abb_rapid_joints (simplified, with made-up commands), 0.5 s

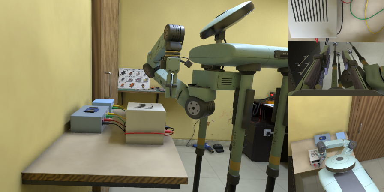R joints 64 114 -34 129 -33 110 -78, 412 51 184, 1 0 -100, -24 -97 0, 30. Torso joints 592. Base. Camera 747 804 307, -28 -95 -17, -96 27 4
MoveAbsJ [63.9,113.6,-33.8,128.5,-33.2,110.1,-77.7], v10, fine, tool0;
g_MoveTo 30.4;
Set_torso [592.5];
Set_base [0.0,0.0,0.0];

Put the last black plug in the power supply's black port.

MoveAbsJ [70.4,109.6,-29.1,129.3,-30.3,115.1,-79.9], v100, fine, tool0;
